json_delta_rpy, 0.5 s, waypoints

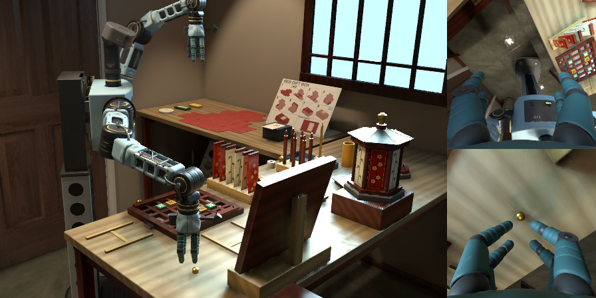R 252 -746 59, 0 0 -100, -22 -98 0, 27, tips 19 -21 132, 19 22 131, -19 22 131, -19 -21 131. L 396 113 503, 0 0 -100, 0 -100 0, 112, tips 19 66 131, 19 -66 131, -19 -66 131, -19 66 131. Base. Camera 96 -1971 765, 19 93 -30, 98 -20 2

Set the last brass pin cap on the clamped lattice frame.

{"right": {"position": {"x": -0.3, "y": 2.9, "z": -37.8}, "rotation": {"roll": 0.3, "pitch": -0.1, "yaw": 0.0}, "grip": 0.23, "thumb": {"thumb_x": 0.0, "thumb_y": 1.0, "thumb_z": 0.0}, "index": {"index_x": 0.0, "index_y": -0.2, "index_z": 0.5}, "middle": {"middle_x": 0.0, "middle_y": 0.2, "middle_z": 0.0}, "ring": {"ring_x": 0.0, "ring_y": 0.5, "ring_z": 0.0}}, "left": {"position": {"x": -0.1, "y": 0.1, "z": 0.0}, "rotation": {"roll": -0.1, "pitch": 0.0, "yaw": 0.0}}}
